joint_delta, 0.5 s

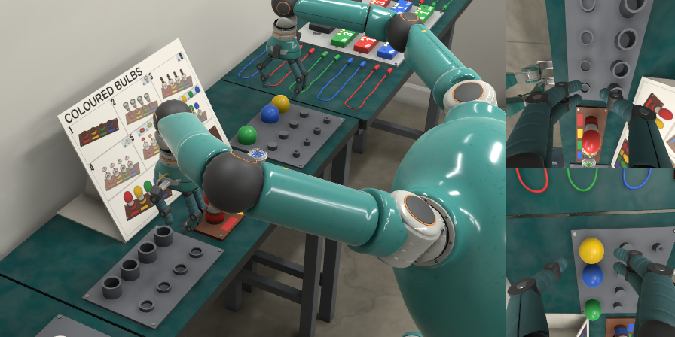R joints 105 76 -66 65 93 -95 -165, 617 -419 65, 1 1 -100, -100 1 -1, 68, tips 0 -43 145, 12 42 147, -12 42 147. L joints 148 73 -115 99 -64 77 45, 531 234 107, -1 0 -100, 100 -2 -1, 26, tips 0 22 146, 12 -21 147, -12 -21 146. Torso joints 350. Base. Camera -173 1337 1143, 36 -74 -57, -89 -45 2

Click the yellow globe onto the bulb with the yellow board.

R467497490510500542504481t500510500i500490500m500490500 L500500500500500500500501t500500500i500499500m500500500 B500500500
